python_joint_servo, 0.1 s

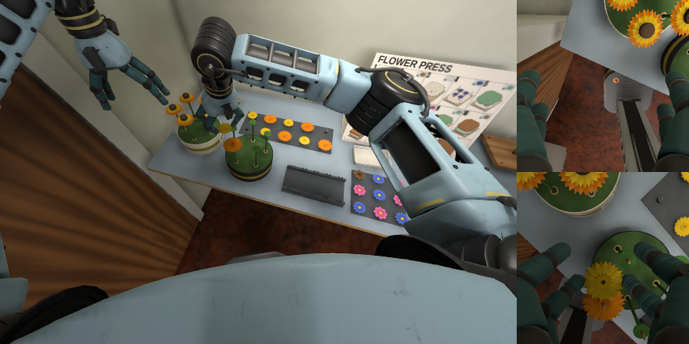R joints 87 12 -78 89 -108 91 -38, 509 41 194, 28 11 -95, 37 -93 0, 57, tips 19 -37 131, 19 36 131, -19 27 132, -19 -27 132. L joints 92 39 -66 80 -93 115 -50, 530 233 280, 0 0 -100, 0 -100 0, 112, tips 19 66 131, 19 -66 131, -19 -66 131, -19 66 131. Torso joints 667. Base. Camera 121 -9 551, 50 -7 -86, -14 -99 0
right.servo_j([1.515, 0.212, -1.353, 1.545, -1.877, 1.588, -0.660])
right.gripper.move(0.057)
right.move_thumb(0.019, -0.037, 0.131)
right.move_index(0.019, 0.036, 0.131)
right.move_middle(-0.019, 0.027, 0.132)
right.move_ring(-0.019, -0.027, 0.132)
left.servo_j([1.602, 0.684, -1.149, 1.395, -1.628, 2.009, -0.868])
left.gripper.move(0.112)
left.move_thumb(0.019, 0.066, 0.131)
left.move_index(0.019, -0.066, 0.131)
left.move_middle(-0.019, -0.066, 0.131)
left.move_ring(-0.019, 0.066, 0.131)
torso.move(0.667)
base.move(0.000, 0.000, 0.000)

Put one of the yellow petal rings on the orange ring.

right.servo_j([1.513, 0.225, -1.352, 1.572, -1.876, 1.592, -0.648])
right.gripper.move(0.058)
right.move_index(0.019, 0.037, 0.131)
right.move_middle(-0.019, 0.020, 0.131)
right.move_ring(-0.019, -0.020, 0.131)
